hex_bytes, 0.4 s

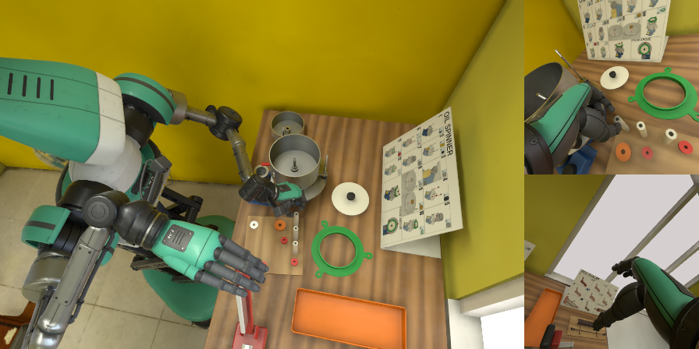R -92 558 148, 46 87 -19, 80 -50 -33, 96, tips 15 -12 123, 21 106 124, 4 106 125, -13 107 122, -28 104 102. L 29 1002 434, 15 97 -21, -83 1 -56, 13, tips 15 -27 124, 15 -66 125, 6 -44 74, -10 -40 66, -22 -39 60. Base. Camera 1129, -7 86 50, 100 8 0

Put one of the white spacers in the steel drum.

8008008008008008000008008008008008008008008008008008008008008008007AB7FC92E7EE7FA7DEDBE800800800800800800800800800800800800800800800800800800
